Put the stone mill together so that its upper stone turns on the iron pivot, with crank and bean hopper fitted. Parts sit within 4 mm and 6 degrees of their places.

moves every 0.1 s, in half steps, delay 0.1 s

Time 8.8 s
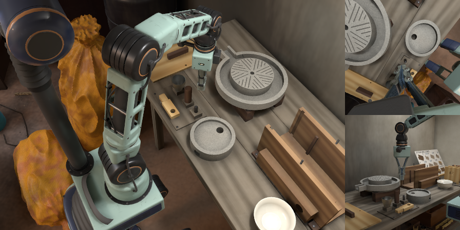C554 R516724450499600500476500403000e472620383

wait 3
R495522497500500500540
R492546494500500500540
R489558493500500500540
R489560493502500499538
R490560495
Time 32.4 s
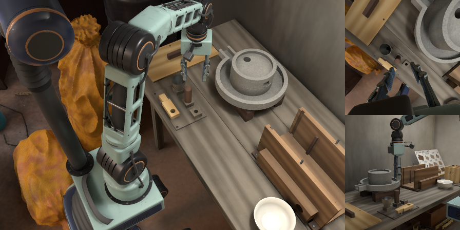C554 R506720458500600500600500498054e468620385

R427512488500462500500
R438520491498462501500
R449530491499462503500
R460540492501464502500
R473556496502466499500
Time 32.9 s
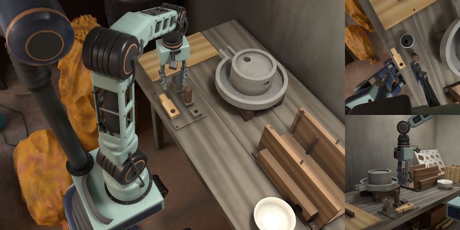C554 R490727455500600500594500534054e462619382

R485568499500470500500
R494582500500482500500
R498590501500494500500
R497580499
R499560498
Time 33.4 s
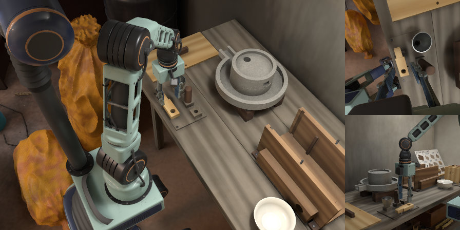C554 R488749455500600500588500547054e470622392

R500530500
hold
hold
hold
R496510501
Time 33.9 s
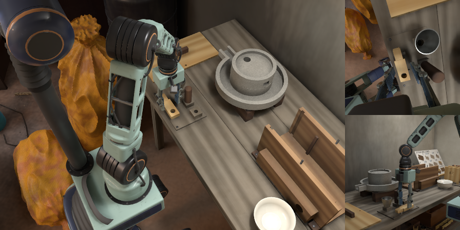C554 R488753455500600500588500547054e472622394

R494522500501500502500
R496528499
R498528501
R498516501
hold
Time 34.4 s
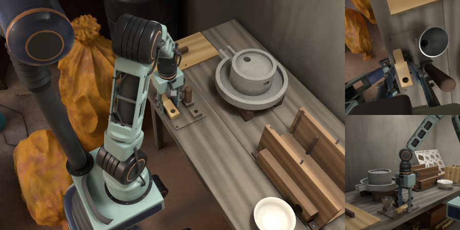C554 R487759455499600500588501547054e474624398

R500500500500500500500
R500500500
R500500500500500500460
R500500500500500500460
R500500500500500500460
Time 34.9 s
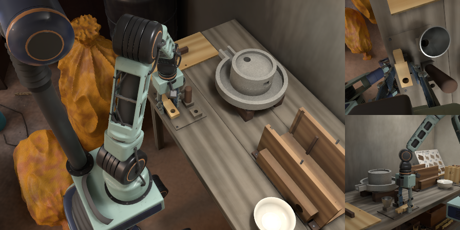C554 R487759455499600500588501547043e474624398

R500500500500500500460
R500500500500500500490
R500500500500500500490
R500496500500500500490
R500474500
R502448499
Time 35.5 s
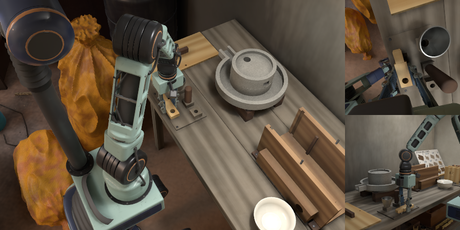C554 R487758455499600500588501547035e473623396

R502424499
R502406499
R508396498
R521400493
R553426483
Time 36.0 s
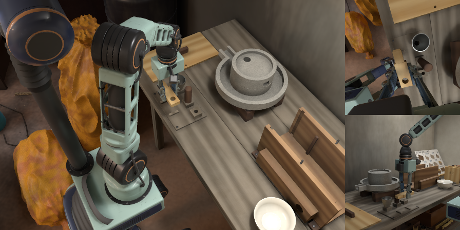C554 R488734455499600501588500547035e463619383

R583454471
R600480465
R606496463499500498500
R606502463
R605502462
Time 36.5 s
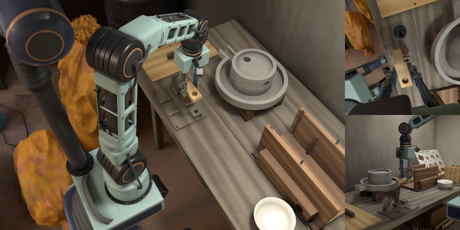C554 R511726446498600501588501547035e467619382

R605502462
R604504464
R602504465499500496500
R602502465
R605502468e550518519
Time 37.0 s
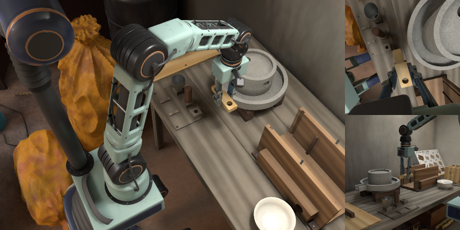C554 R540726436499600500588501548035e480622385

R607504474
R606506491
R608506503
R604510521
R595510534
